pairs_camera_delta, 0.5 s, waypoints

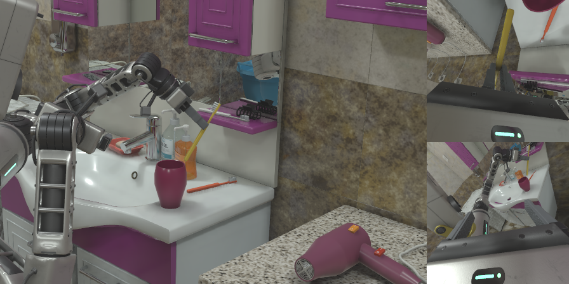R -256 -33 1355, -3 -8 100, 89 46 6, 110. L -29 -49 1866, 68 68 29, -17 -24 96, 12. Camera 762, 3 -95 -30

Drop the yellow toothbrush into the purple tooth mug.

R: position x=+0 y=+0 z=+0 | L: position x=-36 y=-7 z=+6 rotation rx=+4.6 ry=+18.5 rz=-6.8 grip=-12
